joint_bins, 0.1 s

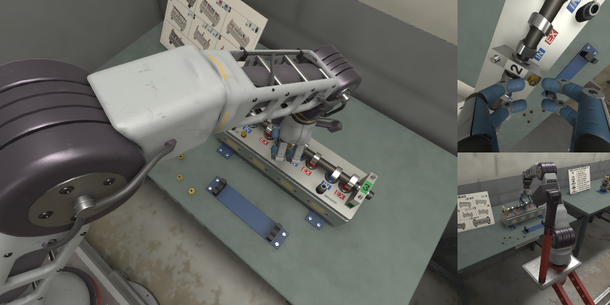R joints 16 39 79 5 68 127, 858 -156 1063, -7 11 -99, -82 -57 0, 23, tips 18 -20 131, 18 19 131, -18 19 130, -18 -19 130. Torso joints 470. Base. Camera 558 -249 1639, 32 28 -91, 65 -76 -1

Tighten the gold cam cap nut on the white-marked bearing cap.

127 129 127 122 131 87 47 128 128 128 128 128 128 128 128 128 128 128 128 128 128 128 128
